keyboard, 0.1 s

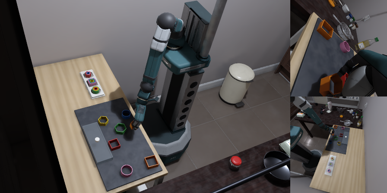R 106 1398 1064, -27 96 1, -6 -1 -100, 26, tips 15 17 124, 15 73 126, 7 44 68. Base. Camera 2287, 9 73 67, 99 -12 0

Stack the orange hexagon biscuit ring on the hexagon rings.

> a16 w21 e3 x16
